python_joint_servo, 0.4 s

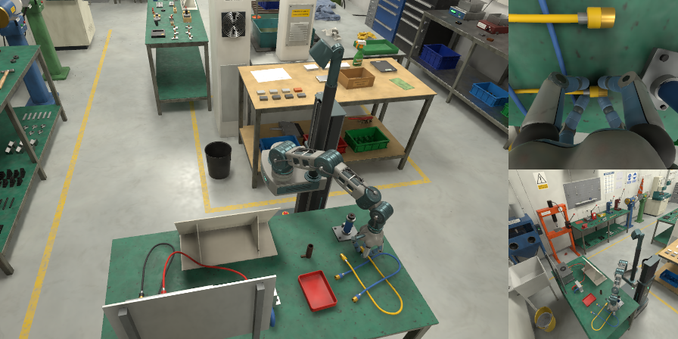R joints -72 -49 59 54 -1 67 -114, -158 599 18, 0 -2 -100, -56 -83 1, 30, tips 0 -23 157, 25 0 158, 0 25 158, -24 0 157. Torso joints 567. Base. Camera 568 1363 1271, -19 -73 -66, -97 22 4
arm.servo_j([-1.259, -0.853, 1.037, 0.944, -0.019, 1.176, -1.983])
arm.gripper.move(0.030)
arm.move_thumb(0.000, -0.023, 0.157)
arm.move_index(0.025, 0.000, 0.158)
arm.move_middle(0.000, 0.025, 0.158)
arm.move_ring(-0.024, 0.000, 0.157)
torso.move(0.567)
base.move(0.000, 0.000, 0.000)

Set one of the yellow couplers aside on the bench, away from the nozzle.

arm.servo_j([-1.263, -0.848, 1.042, 0.943, -0.025, 1.179, -1.980])
arm.gripper.move(0.009)
arm.move_thumb(0.000, -0.015, 0.152)
arm.move_index(0.008, 0.000, 0.149)
arm.move_middle(0.000, 0.008, 0.149)
arm.move_ring(-0.008, 0.000, 0.149)
